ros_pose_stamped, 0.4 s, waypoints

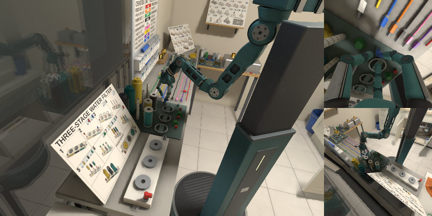R 429 257 71, 0 0 -100, -49 -87 0, 30, tips 0 -23 152, 20 11 152, -20 12 152. Base. Camera -564 664 697, 77 -30 -56, -31 -95 9
pose: {position: {x: 0.4288, y: 0.2570, z: 0.0705}, orientation: {x: 0.967, y: -0.255, z: -0.001, w: 0.001}}
gripper: {position: 0.0296}
thumb: {thumb_x: 0.0000, thumb_y: -0.0232, thumb_z: 0.1524}
index: {index_x: 0.0198, index_y: 0.0114, index_z: 0.1524}
middle: {middle_x: -0.0202, middle_y: 0.0117, middle_z: 0.1523}
base: {forward: 0.0000, left: 0.0000, turn_left: 0.000}

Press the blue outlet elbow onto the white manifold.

pose: {position: {x: 0.4288, y: 0.2569, z: 0.0348}, orientation: {x: 0.966, y: -0.259, z: -0.001, w: 0.001}}
gripper: {position: 0.0299}
thumb: {thumb_x: 0.0000, thumb_y: -0.0234, thumb_z: 0.1530}
index: {index_x: 0.0199, index_y: 0.0113, index_z: 0.1525}
middle: {middle_x: -0.0206, middle_y: 0.0117, middle_z: 0.1524}
base: {forward: 0.0003, left: 0.0000, turn_left: 0.000}
